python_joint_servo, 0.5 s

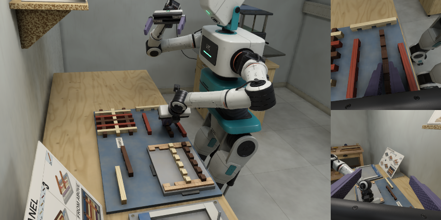R joints 73 16 -31 126 -113 77 33, 395 86 435, 38 89 -23, 90 -42 -12, 128. L joints 98 70 -119 121 -62 42 -59, 367 151 34, 1 -65 -76, -100 -2 0, 16. Torso joints 362. Base. Camera 686 1284 706, -23 -86 -46, -97 23 6
right.servo_j([1.266, 0.272, -0.544, 2.192, -1.978, 1.336, 0.576])
right.gripper.move(0.128)
left.servo_j([1.716, 1.224, -2.082, 2.104, -1.083, 0.730, -1.036])
left.gripper.move(0.016)
torso.move(0.362)
base.move(0.000, 0.000, 0.000)

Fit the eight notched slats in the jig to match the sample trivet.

right.servo_j([1.263, 0.272, -0.545, 2.194, -1.980, 1.335, 0.576])
left.servo_j([1.801, 1.271, -2.048, 2.124, -1.040, 0.832, -1.010])
left.gripper.move(0.000)
torso.move(0.363)
